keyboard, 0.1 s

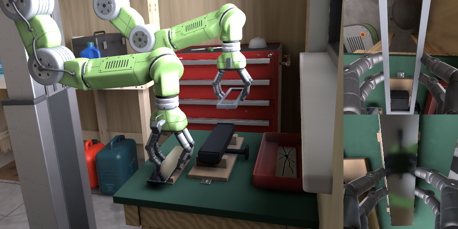R -29 379 841, -1 100 0, -94 -1 33, 42, tips 18 -29 146, 18 29 146, -18 29 146, -18 -29 146. L 185 286 1135, 0 100 0, 95 0 -33, 53, tips 18 36 146, 18 -33 146, -18 -33 146, -18 36 146. Base. Camera 405, -2 29 96, 100 7 0

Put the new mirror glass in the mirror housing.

R> r4 x15 thumb 0 -1 0 index 0 2 0 middle 0 2 0 ring 0 -2 0 L> x15
